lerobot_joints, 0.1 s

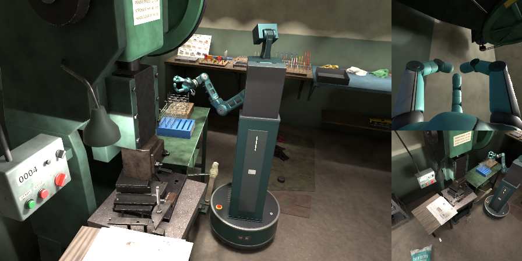R joints -64 40 103 63 -94 -31, 96 565 1145, -63 69 35, 28 -22 94, 15, tips 0 -16 137, 14 8 136, -14 8 136. Torso joints 545. Base. Camera -1686 166 1754, 87 12 -47, 15 -99 3
{"j1.pos": -64.3, "j2.pos": 40.0, "j3.pos": 102.8, "j4.pos": 63.2, "j5.pos": -94.2, "j6.pos": -31.0, "grip.pos": 10, "thumb_x.pos": 0.0, "thumb_y.pos": -16.3, "thumb_z.pos": 136.8, "index_x.pos": 13.8, "index_y.pos": 8.0, "index_z.pos": 136.3, "middle_x.pos": -13.7, "middle_y.pos": 7.9, "middle_z.pos": 136.5, "t1.pos": 545.3, "forward.pos": 0.0, "left.pos": 0.0, "turn_left.pos": 0.0}

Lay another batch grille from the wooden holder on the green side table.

{"j1.pos": -64.1, "j2.pos": 40.1, "j3.pos": 102.7, "j4.pos": 63.4, "j5.pos": -94.2, "j6.pos": -31.1, "grip.pos": 11, "thumb_x.pos": 0.0, "thumb_y.pos": -16.3, "thumb_z.pos": 136.8, "index_x.pos": 13.8, "index_y.pos": 7.6, "index_z.pos": 136.4, "middle_x.pos": -13.4, "middle_y.pos": 8.1, "middle_z.pos": 136.8, "t1.pos": 545.3, "forward.pos": 43.1, "left.pos": 0.0, "turn_left.pos": 0.1}
